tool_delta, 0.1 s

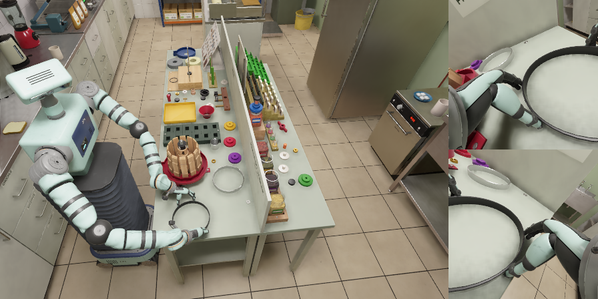R -131 1201 544, -9 94 33, 95 -1 30, 75, tips 10 -5 104, 17 84 105, 3 83 105. L -198 1203 714, 15 94 -31, -91 1 -42, 75, tips 10 5 104, 17 -83 105, 3 -82 105. Base. Camera 1221, 0 74 67, 100 0 0

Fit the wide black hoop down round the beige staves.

R504499502500500500498t502502500i501499500m500499500 L504501501500500500499t502500500i501500500
